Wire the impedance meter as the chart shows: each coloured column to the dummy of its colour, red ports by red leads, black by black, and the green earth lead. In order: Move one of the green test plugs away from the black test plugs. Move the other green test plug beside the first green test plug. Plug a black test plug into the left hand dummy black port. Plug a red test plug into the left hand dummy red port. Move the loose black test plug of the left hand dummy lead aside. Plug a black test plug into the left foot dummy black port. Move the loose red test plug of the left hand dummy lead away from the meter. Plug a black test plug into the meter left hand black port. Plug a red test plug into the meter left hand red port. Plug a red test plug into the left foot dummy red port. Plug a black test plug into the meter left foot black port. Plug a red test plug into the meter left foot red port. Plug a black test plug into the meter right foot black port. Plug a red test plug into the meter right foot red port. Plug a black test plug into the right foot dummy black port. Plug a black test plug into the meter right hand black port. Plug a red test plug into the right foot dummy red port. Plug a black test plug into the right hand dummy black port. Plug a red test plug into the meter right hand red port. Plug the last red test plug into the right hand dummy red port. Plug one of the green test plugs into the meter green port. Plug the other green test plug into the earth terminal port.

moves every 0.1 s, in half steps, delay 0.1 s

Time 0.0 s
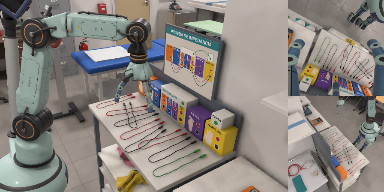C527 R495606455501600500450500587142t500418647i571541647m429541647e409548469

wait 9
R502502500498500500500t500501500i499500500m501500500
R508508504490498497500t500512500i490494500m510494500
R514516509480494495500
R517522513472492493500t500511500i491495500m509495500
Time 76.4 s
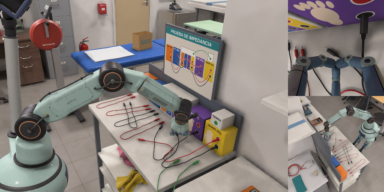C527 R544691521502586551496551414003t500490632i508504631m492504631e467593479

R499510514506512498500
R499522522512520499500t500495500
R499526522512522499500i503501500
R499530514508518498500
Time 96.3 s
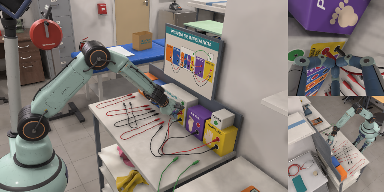C527 R543679546550575543429564470004t500489631i509504633m491504634e450576492

Rt500502500
R508502504
R512502507
R516500509
R519500511
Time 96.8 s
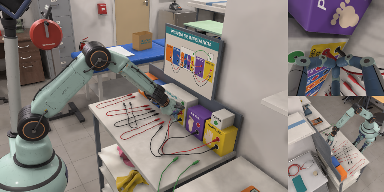C527 R544679546549575543429564470004t500491631i509505634m491505634e451577493

R519502513
R517502511
hold
R506504504i492495496
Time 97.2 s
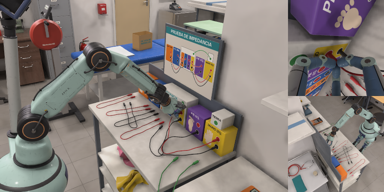C527 R546679547549575544429564470004t500491630i509506633m491506633e452578493

R500504502
R498504500
R498504500
hold
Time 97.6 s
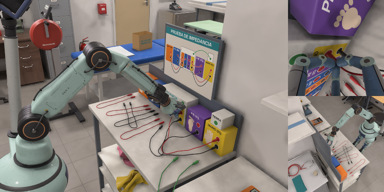C527 R545679547550575543429564470004t500489631i509504634m491504634e451577493

R500502500
Rt500502499i492496494
hold
Rt500500499i495498496m505498496
Rt500497501i501502498m499502498
Rt500495502i505504499m495504499
Rt500495502i505505499m495505499
Ri505504500m495504500
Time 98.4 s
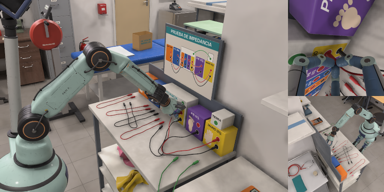C527 R545679547550575543429564470009t500486632i511506632m489505632e451577493

Ri502502500m498502500
R500500500i501500500
R498498498
R487486489
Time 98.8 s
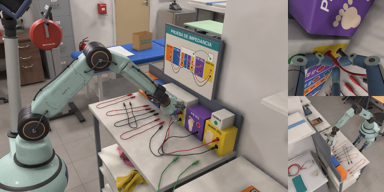C527 R545679547550575543429564470016t500484633i514508632m486508632e451577493

R473474481500498500500
R467470476
R467474476
R479486485
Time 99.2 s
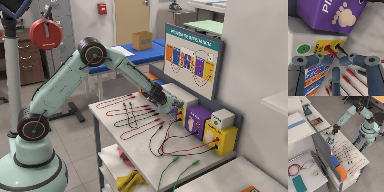C527 R539673542549575544430564470016t500484633i514508632m486508632e445570490

hold
hold
hold
R475516515498506504500t500505500i496498500m504497500
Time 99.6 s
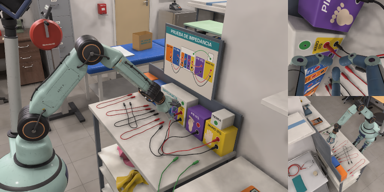C527 R538673541549575544429564470016t500484633i514508632m486508632e444569489

R452530530498510506500
R448536531494512504500i496498500
R457536522488512499500t500502498i497499498m503499498
R461534518486512499500t500499500i499500500m501500500
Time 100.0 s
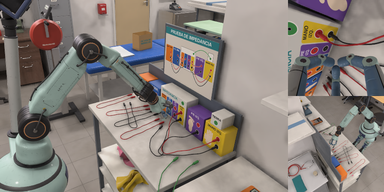C527 R528680546551578536426561472007t500489632i510506632m490506632e442569494

R459538520486514499500t500502499i498499499m503499499
R453550522482514501500t500504498i496497497m505497497
R453552520482512501500t500504498
R473530511488506501500t500499501i501500501m498501501
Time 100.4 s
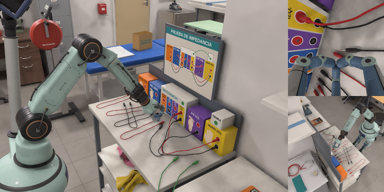C527 R519689550554582521423558473001t500491631i508504630m493504630e440572502

hold
R500500498
hold
hold
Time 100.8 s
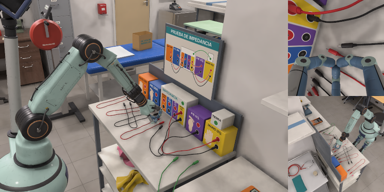C527 R518691550554582519423557472005t500489632i509505632m491505632e440572503

R500510494500502500500t500494501i506504501m494503501
R501520486t500494500
R503524486500502498500
R503524490502504498500m498501500
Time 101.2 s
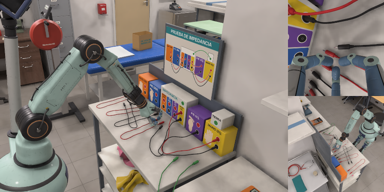C527 R518694548554582518423557473017t500484632i514508633m486508633e441574503

R506524496502504498500t500499500
R512518503
R515512511
R517508515
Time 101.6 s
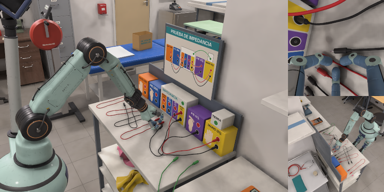C527 R520698549555581518423558475018t500483632i515509633m485508633e444577505

R515506513
R515508513m500501500
hold
R506508506
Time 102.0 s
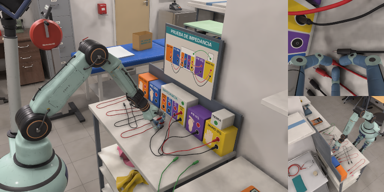C527 R522698550555581518423558475017t500483632i515507632m486507632e445579506

Ri499502500m499502501
hold
Rt500505500i495500500m503499501
Ri496500501
Rt500505500i496500501m504499501
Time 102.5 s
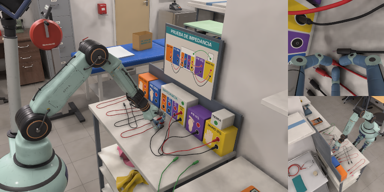C527 R522698551555582518422558475014t500485633i514506632m487507632e445579506

Rt500504500i496499501m504499501
Rt500499500i495499500m504499500
Rm500501500
Ri495498500
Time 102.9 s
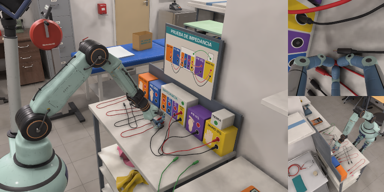C527 R522698551555581518423558475008t500487632i510504633m489505633e445579506

R504506500t500502499i498500498m503499498
Rt500504498i496499497m506498497
Rt500505498
R502504500
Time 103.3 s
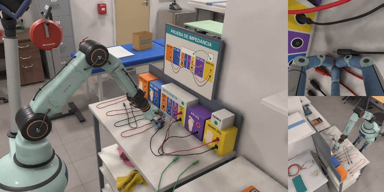C527 R523698551555581519423558475006t500487631i508504632m489505632e445579506

R502498500m506498497
R502490500i495498496
R502474500m506497496
R500462500500500498500t500501500i495499497m505498497
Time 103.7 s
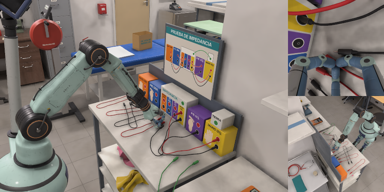C527 R523697551555581518423558475003t500491630i508503632m491504632e444577505

R500472500t500500501i497500498m504499498
R500488500i496500498
hold
Ri496499498
